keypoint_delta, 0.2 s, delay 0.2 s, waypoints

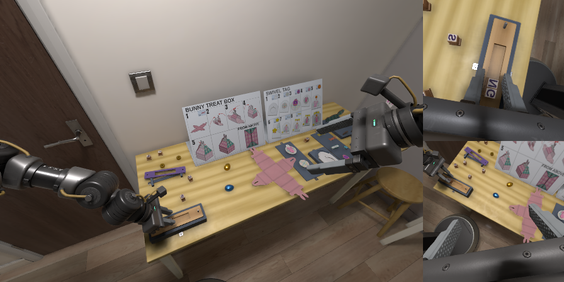R 240 278 259, -47 79 40, 48 -15 86, 110. L -153 642 248, 46 87 20, 39 0 -92, 29. Base. Camera 723, 0 70 71, 100 0 0

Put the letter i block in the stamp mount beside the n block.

R501499500 L487461556501498529471498527 B500500500
